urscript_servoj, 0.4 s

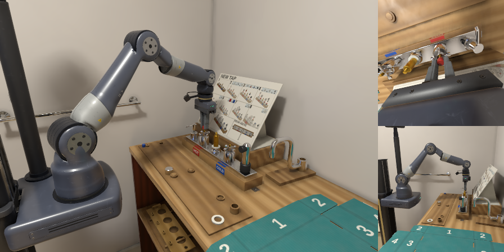R joints -14 50 58 0 72 14, 616 138 143, 0 0 -100, 0 100 0, 17. Torso joints 550. Base. Camera 51 -730 510, 46 82 -34, 87 -49 -1
servoj([-0.2405, 0.8807, 1.0061, 0.0051, 1.2547, 0.2357])
rq_move(216)
set_torso([0.550])
set_base([0.000, 0.000, 0.0000])

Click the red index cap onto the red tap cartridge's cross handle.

servoj([-0.2390, 0.8864, 1.0174, 0.0049, 1.2382, 0.2340])
rq_move(255)
set_base([0.000, 0.000, 0.0001])
